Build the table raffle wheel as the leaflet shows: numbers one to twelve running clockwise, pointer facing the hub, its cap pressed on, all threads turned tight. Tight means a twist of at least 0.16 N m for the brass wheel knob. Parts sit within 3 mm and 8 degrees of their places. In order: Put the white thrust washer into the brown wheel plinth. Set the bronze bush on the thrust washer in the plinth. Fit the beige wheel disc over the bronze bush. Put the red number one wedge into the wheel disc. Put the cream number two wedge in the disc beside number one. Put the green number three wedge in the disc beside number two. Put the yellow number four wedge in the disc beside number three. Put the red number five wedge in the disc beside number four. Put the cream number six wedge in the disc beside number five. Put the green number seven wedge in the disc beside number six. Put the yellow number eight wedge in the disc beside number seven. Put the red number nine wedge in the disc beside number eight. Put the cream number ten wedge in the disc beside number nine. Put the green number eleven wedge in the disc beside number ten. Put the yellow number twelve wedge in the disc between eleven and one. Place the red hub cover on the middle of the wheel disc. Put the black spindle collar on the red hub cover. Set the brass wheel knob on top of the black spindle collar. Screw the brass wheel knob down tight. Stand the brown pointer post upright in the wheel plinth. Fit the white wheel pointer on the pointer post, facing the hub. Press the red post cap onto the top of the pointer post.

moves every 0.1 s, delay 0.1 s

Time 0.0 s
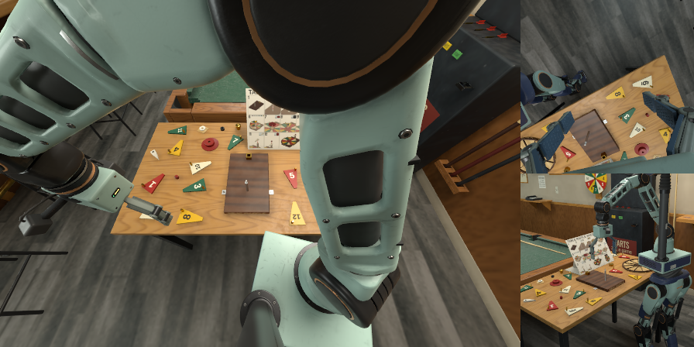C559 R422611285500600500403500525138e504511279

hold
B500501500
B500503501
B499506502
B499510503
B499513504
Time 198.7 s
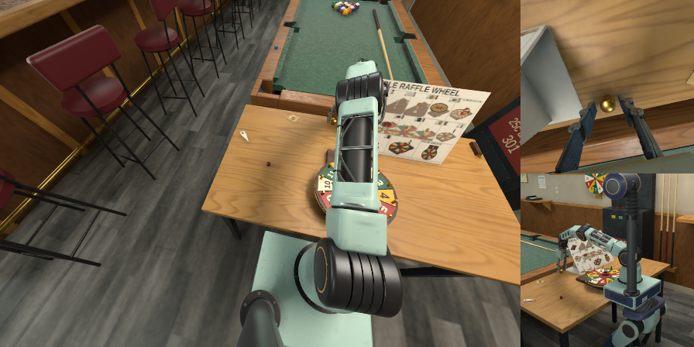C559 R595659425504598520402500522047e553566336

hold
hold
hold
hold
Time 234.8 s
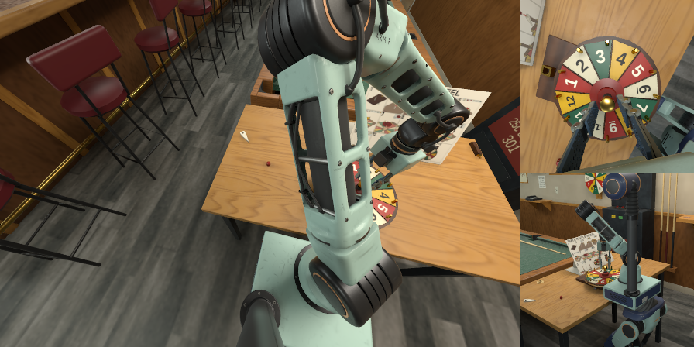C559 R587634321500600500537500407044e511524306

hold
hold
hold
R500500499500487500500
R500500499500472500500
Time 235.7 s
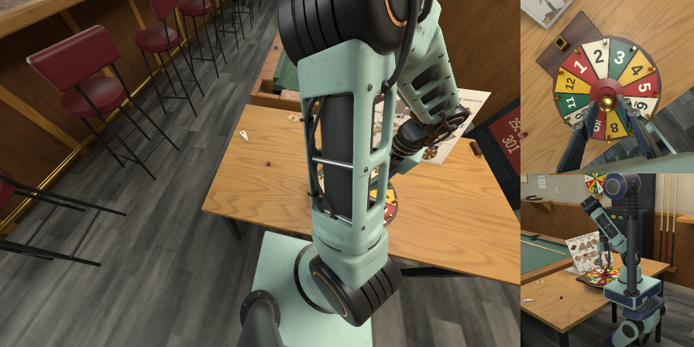C559 R587635320500600500582500443044e517517300

R500500500500447500500
R500500500500447500500
R500500500500447500500
R500500500500446500500
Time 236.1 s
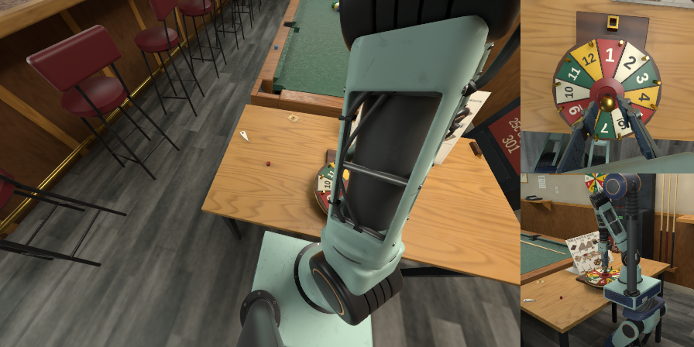C559 R587635320500600500598500520044e526510290

R500500500500447500500
R500500500500448500500e513495489
R500500500499447500500
R500500500499446500500
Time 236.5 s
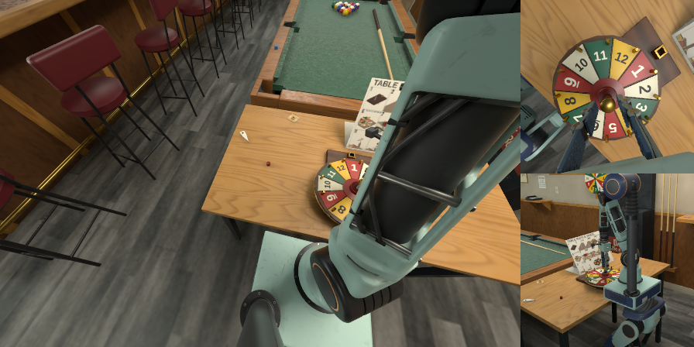C559 R587635320500600500553500585044e533506283

R500500500500447500500
R500500500500448501500
R500500500500448500500
R500500500500447500500
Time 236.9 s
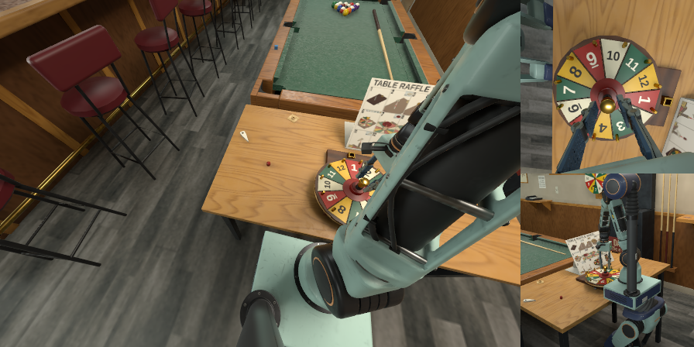C559 R587635320500600500474500597044e538505279

R499500499499447500500
R500500500499447500500
R500500501500447500500
R500500500500447500500
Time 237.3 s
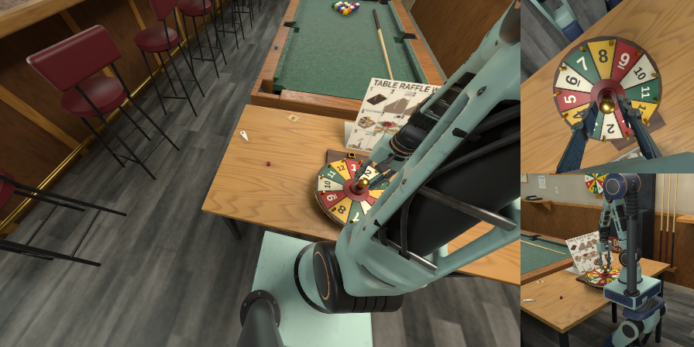C559 R587635320500600500412500547044e541504276

R500500500500448500500
R500500500500447500500e502500499
R500500500499447500500
R499500500499449500500
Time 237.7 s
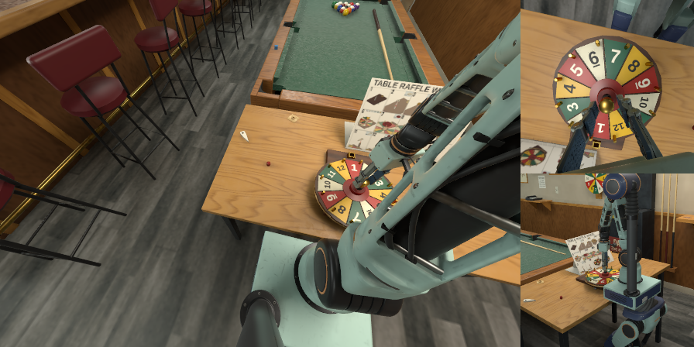C559 R587635320500600501405500468044e543504275

R500500500500456500500
R500500500500466500474
R500500500500482500500
hold
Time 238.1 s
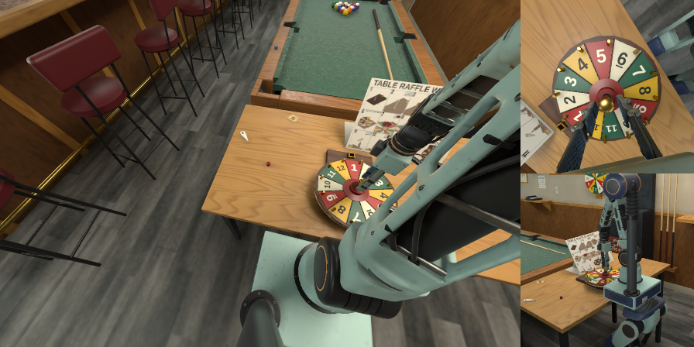C559 R587635320500600500445500416043e544504274

hold
hold
hold
hold
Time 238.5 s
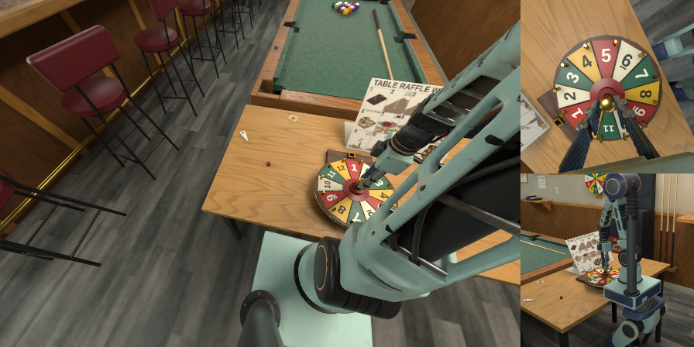C559 R587635321501600500449501414030e544504274

hold
R499500499500514501500
R499500499500530501500
R499500499500542500500
R499500499500551500500
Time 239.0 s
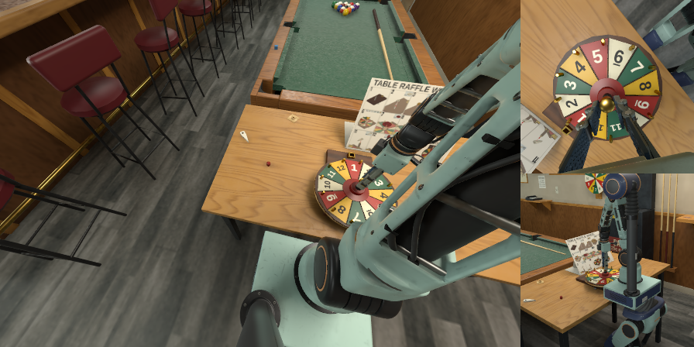C559 R587635321500600501426501432030e544504274

R499500498500555500500
R499500498500556500500
R499500498500556500500
R499500498500555500500e492502505
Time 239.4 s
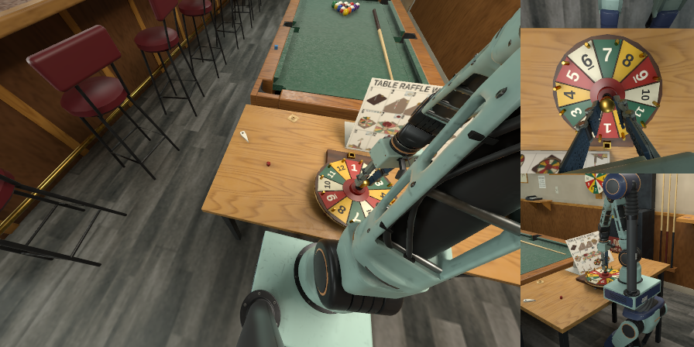C559 R587635321500600501400500507030e543504275

R499500498500556500500
R498500498500556501500
R498499498500556501500
R498499499500555501500
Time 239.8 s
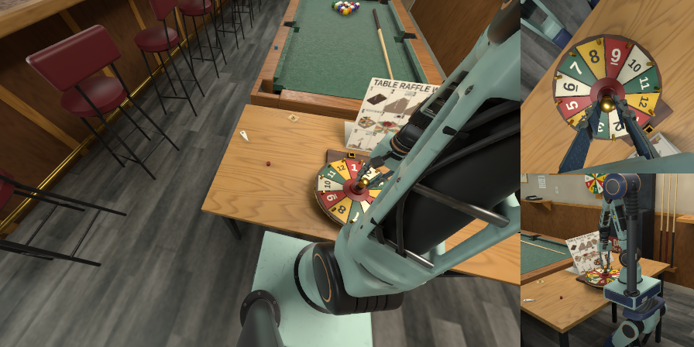C559 R587635321501600500439500579030e540504277

R498499499500555501500
R498499499501556500500e489502508
R498499499501557500500
R498499499501557500500
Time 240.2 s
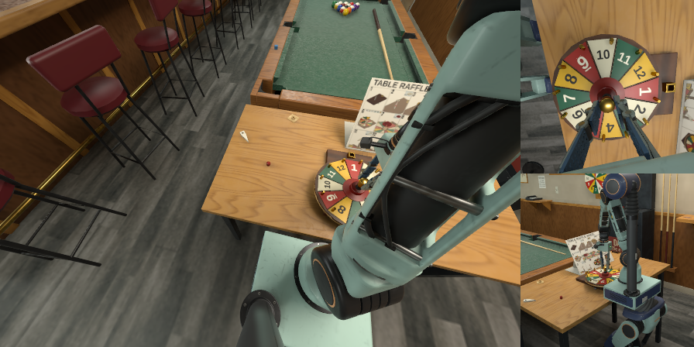C559 R587635320501600500518500598030e536505281

R498499499501556500500
R498499499501555500500
R498499500501556500500
R499499500501556499500
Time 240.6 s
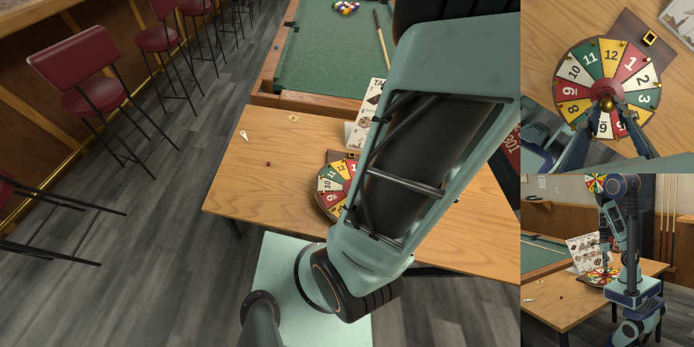C559 R587635320500600500585500553030e530508286

R499499500501557499500
R499499500500556500500e475516522
R499499500500553501500
R499499500500549500500
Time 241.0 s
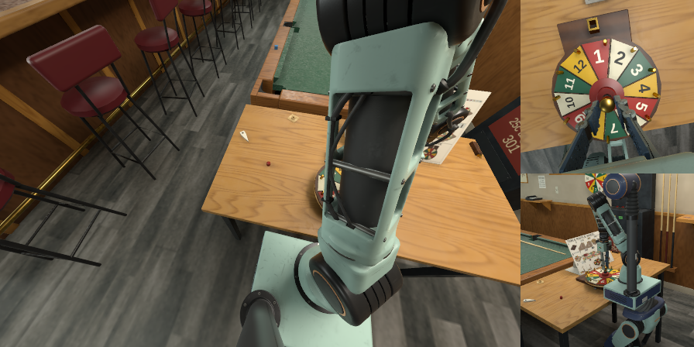C559 R587635320501600500597499474031e522512293

R499499500500546501500
R499499500500542501500
R500499500500536500500
R499499499500531500500
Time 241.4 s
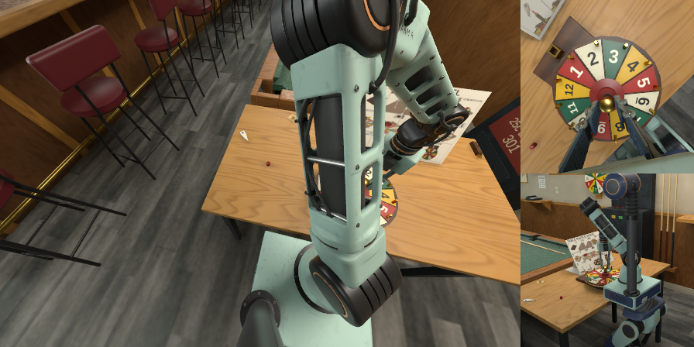C559 R587635320500600500561500421031e514519302

R500499500500525500500
R500499500500519500500e489513512
R501499500500511499500
hold
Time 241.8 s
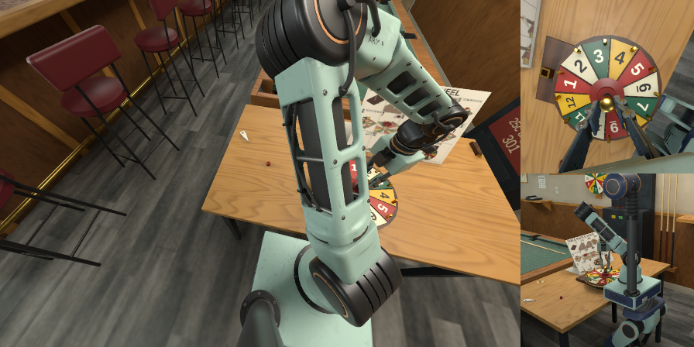C559 R587635320500600500532500405031e510525308

hold
R500499500500501500513
hold
hold
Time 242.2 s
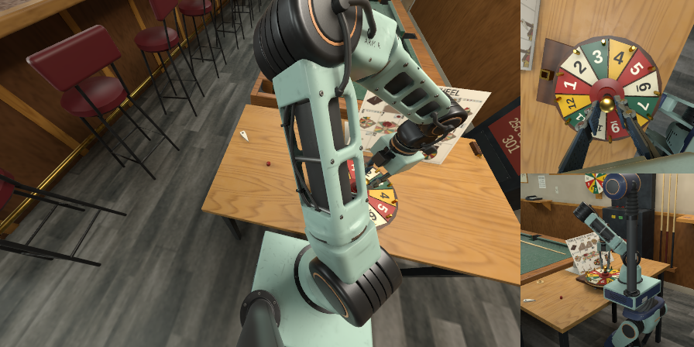C559 R587635320500600500531500405036e509526308

hold
hold
hold
R500490499e493506503
R500481499e487509504
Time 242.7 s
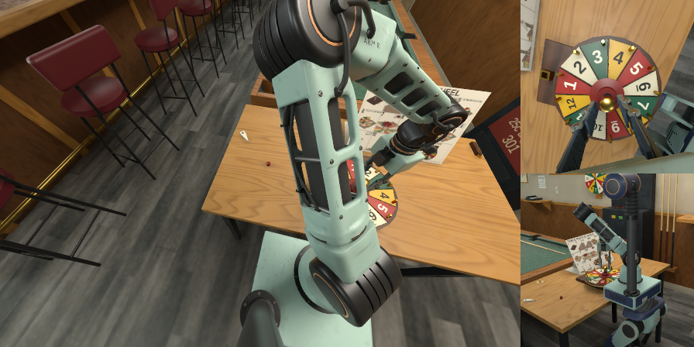C559 R587634320500600500530500405044e509526308

R500478500e489506500
R500480500e491505500
R500488501e495504502
hold
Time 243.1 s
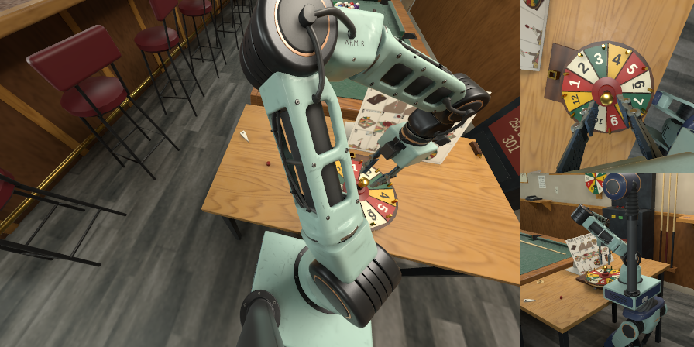C559 R587625320500600500530500405044e504529309

hold
R500500499
hold
B500498500
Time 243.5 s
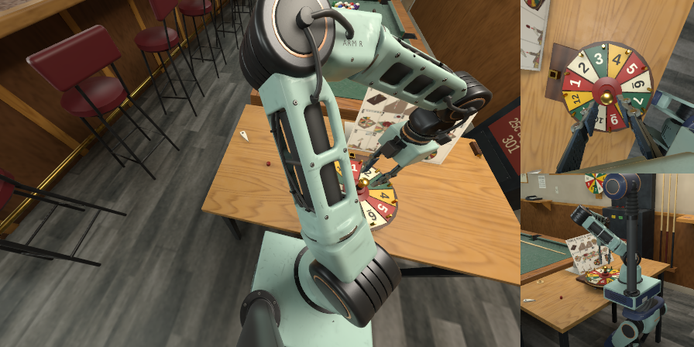C559 R587625320500600500530500405044e504529309

B500494500
B500489500
B500485500
B500481500
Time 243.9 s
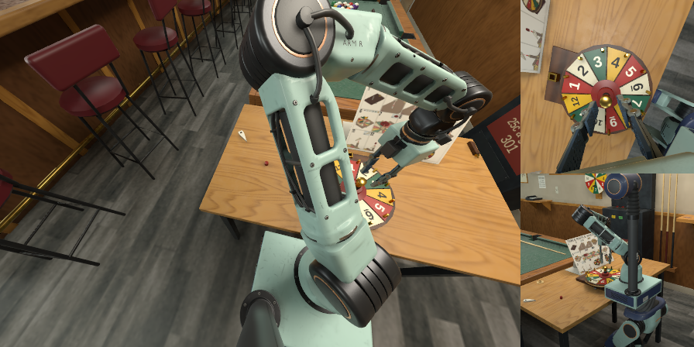C559 R587625320500600500530500405044e503529310

B500478500
B500475500
B500472500
B500468500
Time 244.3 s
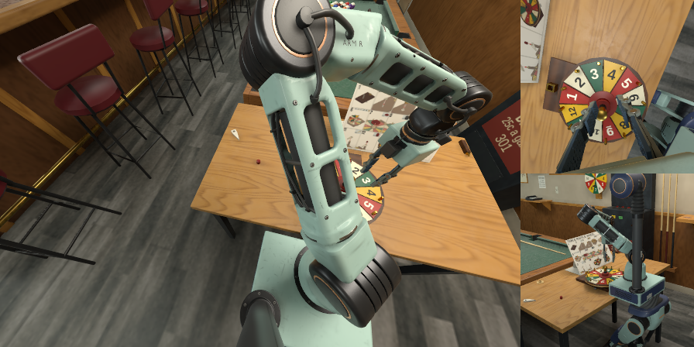C559 R587625320500600500530500405044e502529310

B500466500
B500466500
B500464500
B500463500
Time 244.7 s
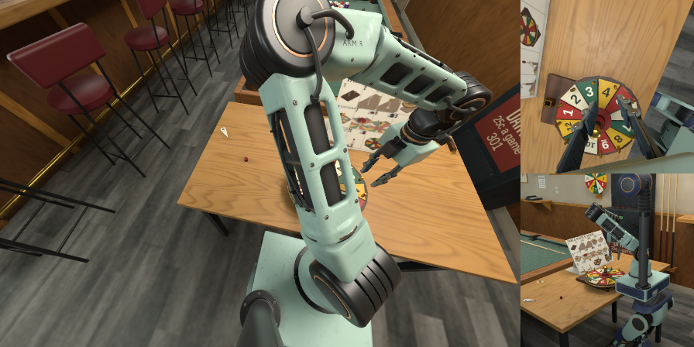C559 R587625320500600500530500405044e502529310

B500463500
B499463500
B499465500
B500465500
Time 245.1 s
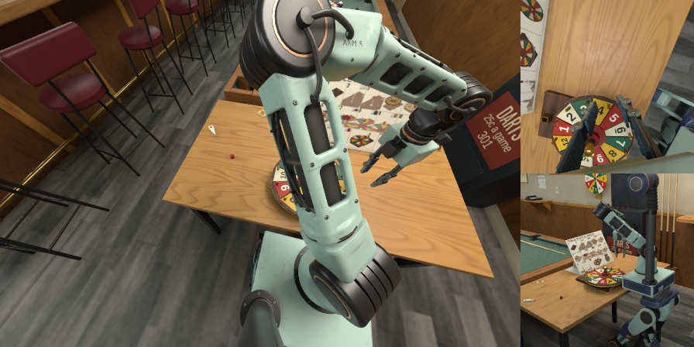C559 R587625320500600500530500405044e502529310

B500467500
B500469500
B500471500
B500474500
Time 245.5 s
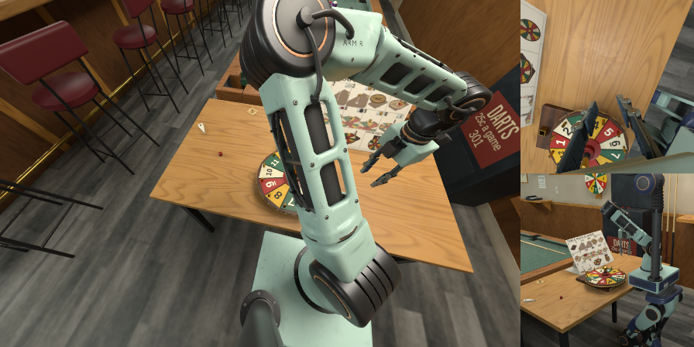C559 R587625320500600500530500405044e502529310

B500479500
B500482500
B500486500
B500489500
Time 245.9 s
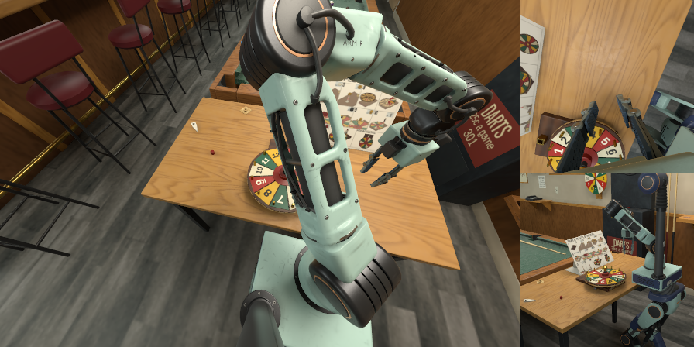C559 R587625320500600500530500405044e503529310

B500493500
hold
hold
hold
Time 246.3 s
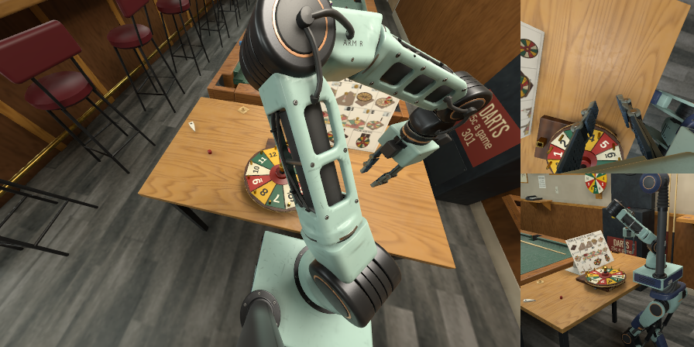C559 R587625320500600500530500405044e504529309

hold
R502500501500499499492
R509498506501495497500
R518496514503490494500
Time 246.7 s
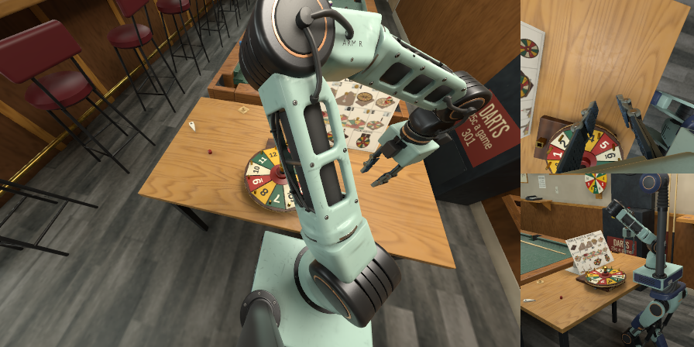C559 R588625321501600500532500405041e504529309

R531500523504487492500
R541505530504486491500
R548508535505486491500
R550509537506487491500
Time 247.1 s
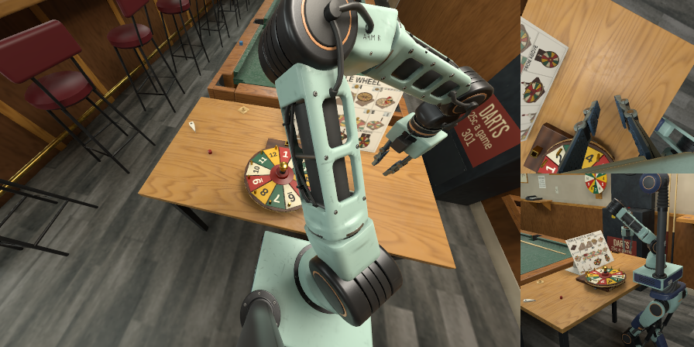C559 R603626332512599507550500413036e510529312

R550511537506487491500
R550512537506487492500e539510517
R550512537507487493500e541512516
R551513537507487493500e544514513
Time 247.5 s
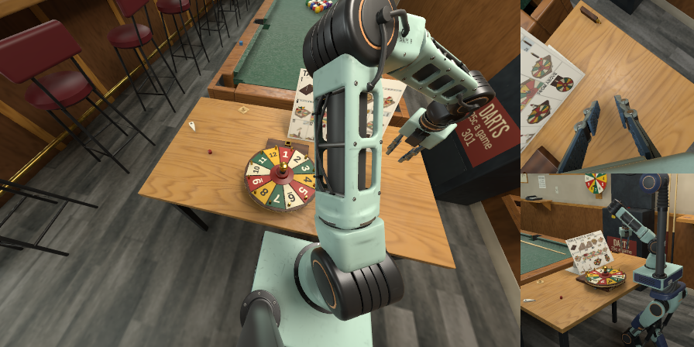C559 R625631348521596518566500425036e527532319

R551513537508488493500e544515511
R551513538508488493500e546518509
R550514537508488494500e547520507
R550515537509487494500e549524504
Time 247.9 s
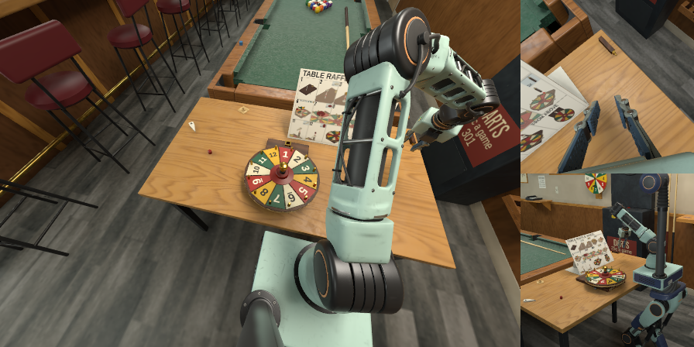C559 R647636364525592531579500438036e547540325

R550516537509487494500e551528501
R549516537509487495500e553533498
R548516536510487495500e555536494
R544516533511487495500e554538489
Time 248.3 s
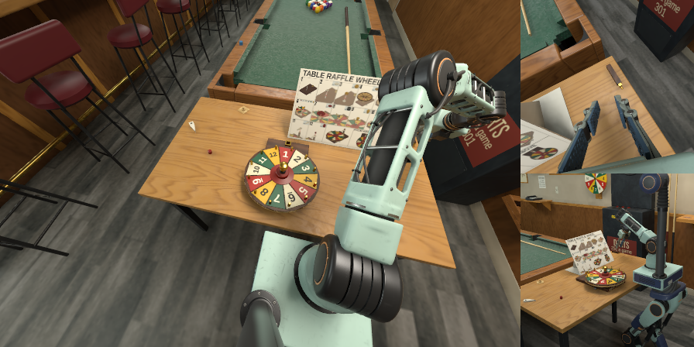C559 R669643380523586546589500455036e570553326

R537515528510487496500
R530514522509489497500
R518512514508491498500
R509510508506494498500
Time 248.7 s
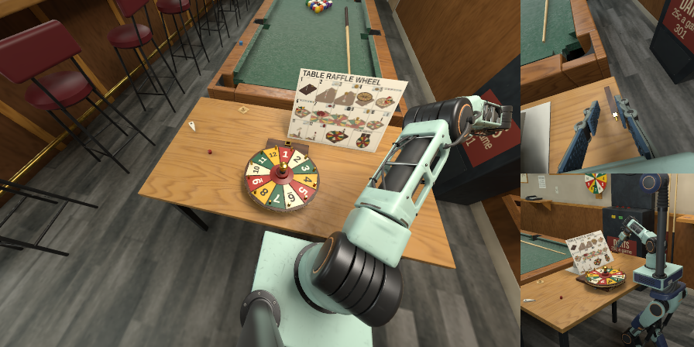C559 R684649391517578560596500472036e591570319

R503506503504497499500
hold
hold
hold
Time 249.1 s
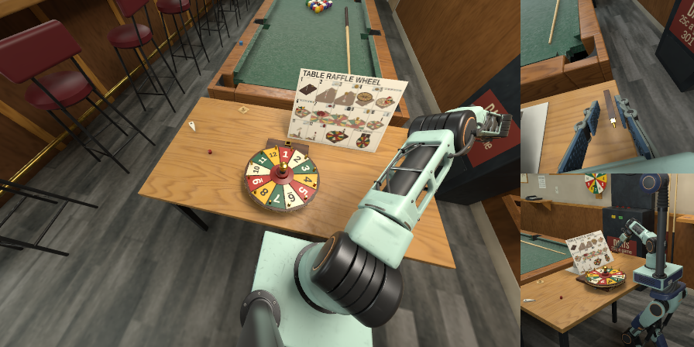C559 R686651392515575564597501476036e596575316

hold
R501509500
R501518500500499499500
R501523500
R501521501
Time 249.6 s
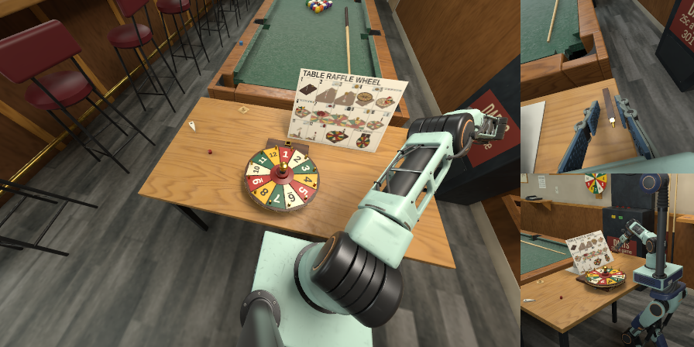C559 R686655392516575564597500477036e597577316

R500517500500499500500
R500511500
R500505500
hold
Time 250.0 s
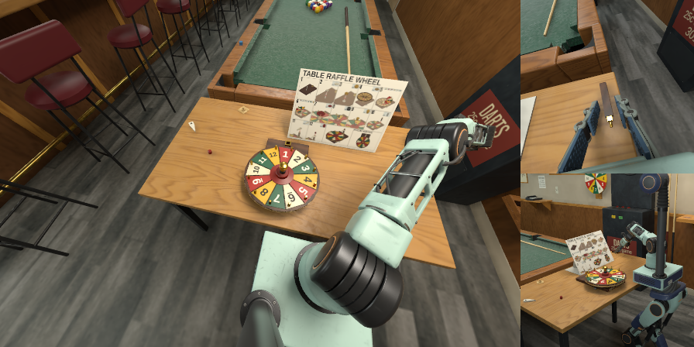C559 R686662392515575565598500478036e599582315

hold
R500502500
R500500500499500500464
R500499500
hold
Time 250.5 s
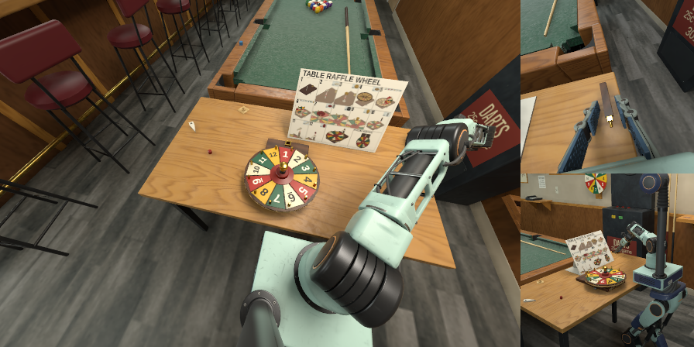C559 R686662392515575565598500478036e599582315

hold
hold
hold
hold
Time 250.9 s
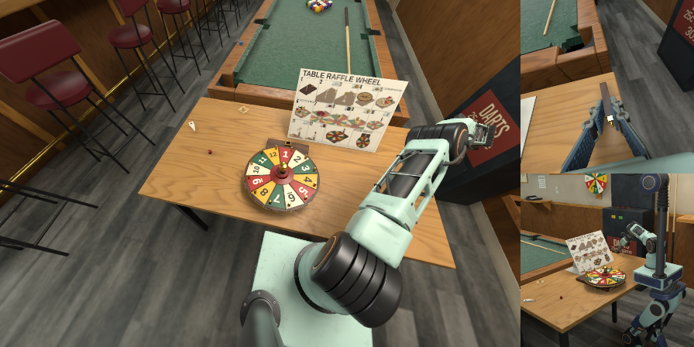C559 R686662392515575564598500478015e599582315

hold
R499487499
R496473497499499500500e494481504
R486461491496497501500e485469507
R474457485494495501500e477458510
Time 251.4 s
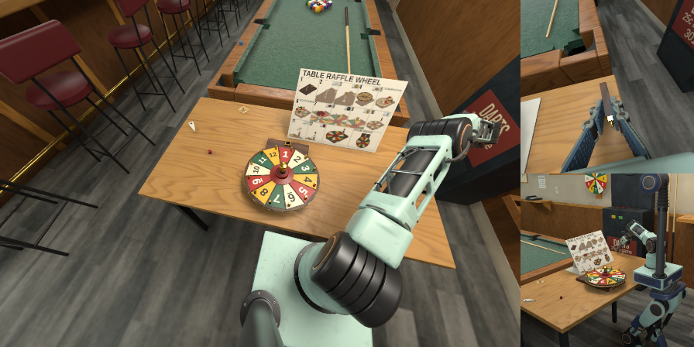C559 R685656392515575564598499478015e597577316

R464458479494494501500
R455462475493493502500
R449468473492493502500
R446472473491492502500
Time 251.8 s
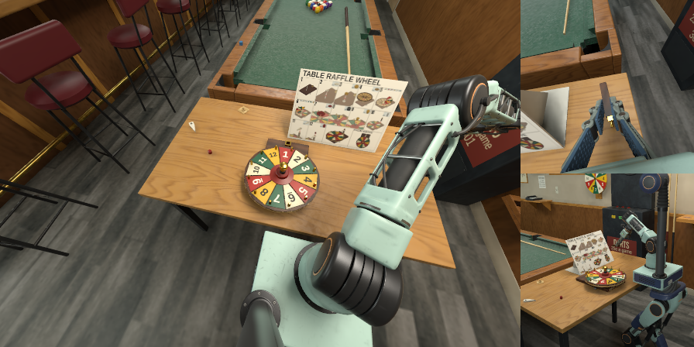C559 R671639383509580559599499486015e584556319

R443477475491492502500e457463499
R444480477491492501500e456468498
R440482480490491501500e455469494
R439483481490491501500e455472491
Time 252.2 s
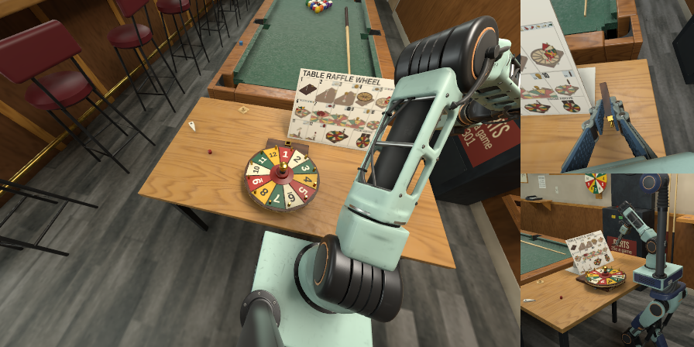C559 R646628373503586550600499497015e564538319

R438487484489490500500
R438488488489490500500
R438490491488489500500
R436491493488488499500e455487488
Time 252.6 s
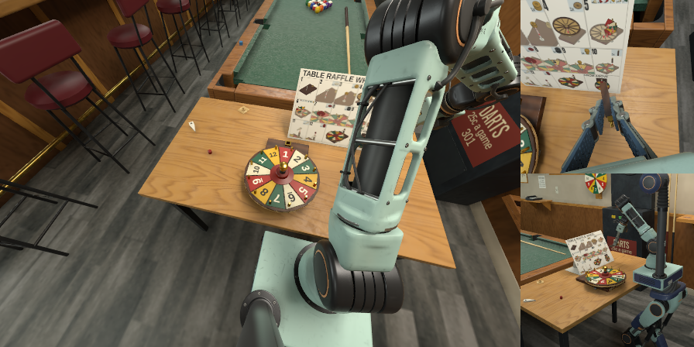C559 R619622366497593537599499511015e544526314

R435493497487488498500e454492489
R434495500486487497500e455497490
R437497504486486496500e457503493
R436498507485485495500e458508496
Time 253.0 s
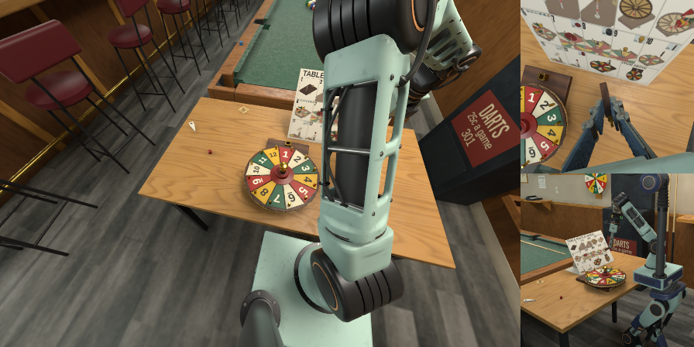C559 R591619364495598519596499529015e524521308

R437500510485484494500e460514500
R436503514484483492500
R437505517483481490500
R440508519483479488500
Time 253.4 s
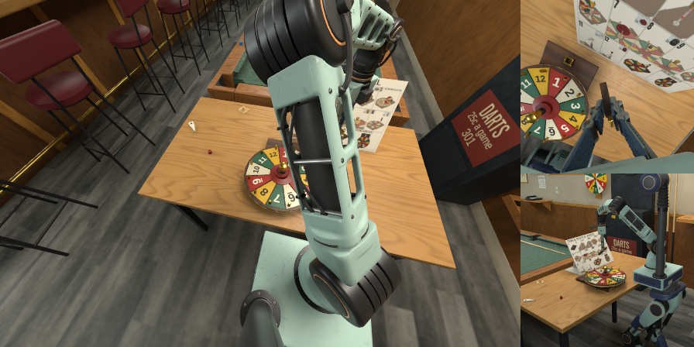C559 R563618369503600496586499551015e505527308

R442512521482476484500
R445516522482474481500
R454520521484473478500
R464524518486473477500e463556505
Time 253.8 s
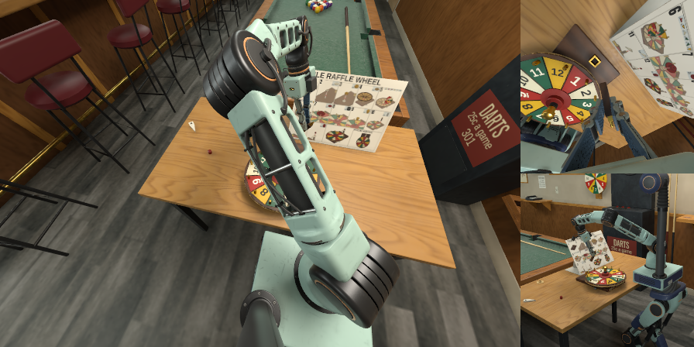C559 R538623378532591475562499578015e489544313

R476524513490477480500
R486522508493481483500
R495517504496487488500
R499513502498492493500
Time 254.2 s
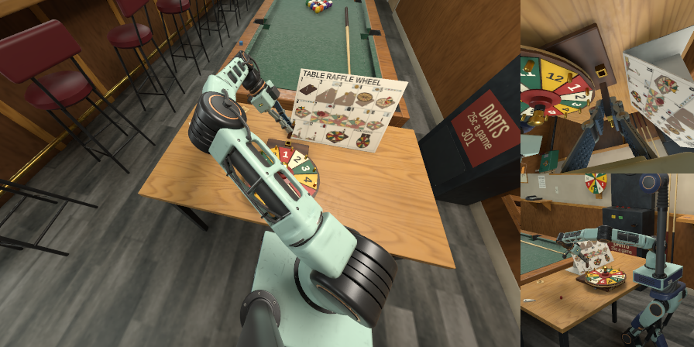C559 R527633384567571478531500595015e475566313

R501508500
hold
hold
hold
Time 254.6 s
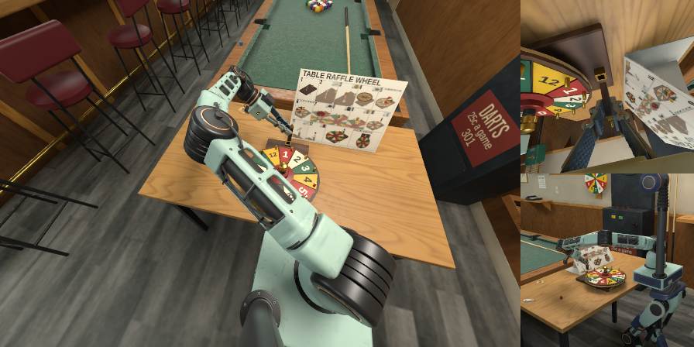C559 R526637384573566482524500597015e472570312

hold
R499506500
R498512500
R498513500
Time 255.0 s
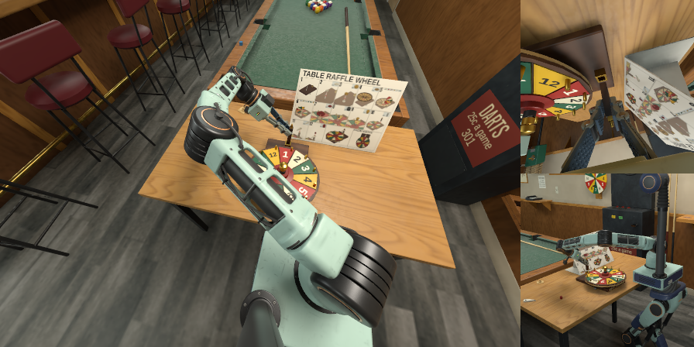C559 R526639384573566482524500597015e472570312

R499510500
R500508500
R500507500
R500508500
